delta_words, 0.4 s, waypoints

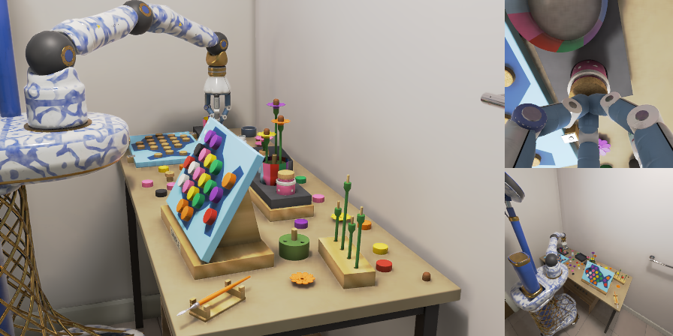R -118 445 1938, -1 100 -1, 86 0 -51, 0, tips 0 -6 146, 5 2 146, -5 2 146. Base. Camera 535, 0 30 95, 100 1 0

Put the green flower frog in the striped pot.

R up 12 tipaway 0t500498497i498499495m502499495
